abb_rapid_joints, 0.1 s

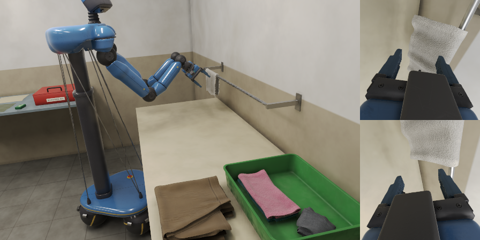R joints -20 34 97 -15 -89 -75, 705 -53 277, 70 -2 -71, 71 -1 70, 80. L joints -10 32 102 -6 -89 96, 708 127 278, 71 -2 -71, 71 -2 71, 80. Torso joints 647. Base. Camera 164 -1812 702, 18 92 -36, 97 -22 -7
T_ROB_R: MoveAbsJ [-19.6,34.2,97.5,-14.7,-88.9,-74.9], vmax, fine, tool0;
T_ROB_R: g_MoveTo 80.3;
T_ROB_L: MoveAbsJ [-10.2,31.9,101.9,-6.1,-89.1,96.5], vmax, fine, tool0;
T_ROB_L: g_MoveTo 79.7;
Set_torso [647.4];
Set_base [0.0,0.0,0.0];

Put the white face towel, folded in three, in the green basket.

T_ROB_R: MoveAbsJ [-20.0,39.0,90.7,-14.9,-86.9,-74.1], vmax, fine, tool0;
T_ROB_L: MoveAbsJ [-8.2,35.8,96.8,-4.8,-87.7,95.1], vmax, fine, tool0;
Set_base [0.0,0.1,0.0];
